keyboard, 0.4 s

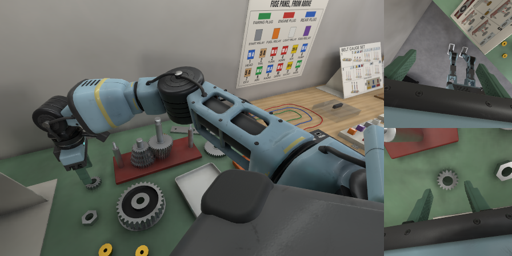R -321 430 367, 0 100 1, 40 1 -92, 58. L -415 95 -106, 0 100 0, 59 0 81, 110. Base. Head -54 36. Camera 494, 0 58 81, 100 0 0

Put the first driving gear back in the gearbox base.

R> f44 w1
